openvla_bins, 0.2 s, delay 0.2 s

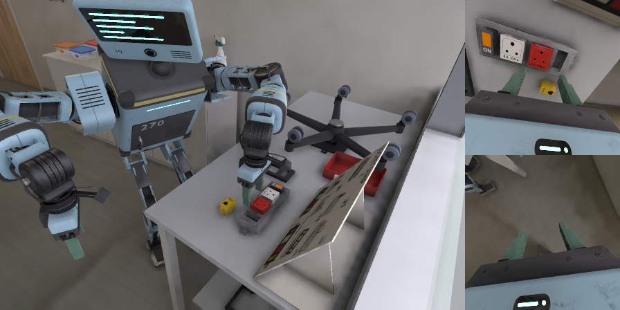R -361 201 675, -3 82 57, 40 53 -75, 65. L 61 116 868, -2 81 58, -55 48 -68, 65. Base. Camera 681, 2 -82 -58

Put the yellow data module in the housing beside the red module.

128 128 128 128 128 128 150 123 127 129 126 175 163 150 128 128 128
